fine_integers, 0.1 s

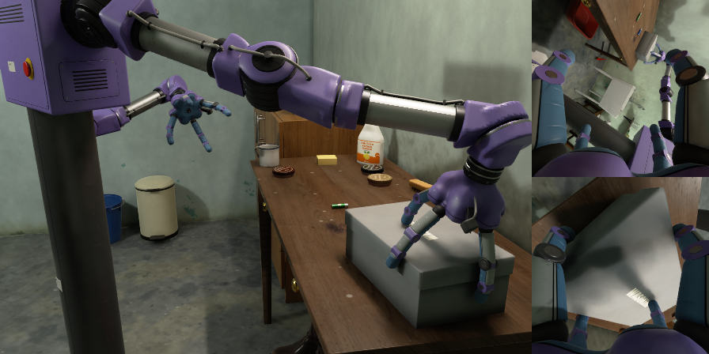R 379 -837 99, 4 33 -94, 32 89 33, 194, tips 0 -109 178, 115 0 176, 0 104 179, -106 0 179. L 502 126 202, -22 -89 -41, 85 -38 37, 195, tips 0 110 179, 110 0 179, 0 -110 179, -110 0 179. Camera -421 -1214 516, 65 70 -30, 73 -68 -2
37882,-83653,9867,-5080,-30433,-5321,19351,0,-10919,17842,11463,23,17560,1,10391,17878,-10568,-2,17858,50225,12634,20244,18928,9263,-8813,19540,0,10976,17882,10984,0,17878,-3,-10983,17879,-10984,-6,17878

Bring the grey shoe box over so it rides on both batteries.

37918,-83702,9766,-5091,-30433,-5245,18719,0,-10325,17837,11687,0,17439,1,10253,17870,-10751,-2,17866,50205,12636,20257,18923,9264,-8811,19540,0,10979,17881,10987,0,17877,-3,-10987,17877,-10987,-6,17877
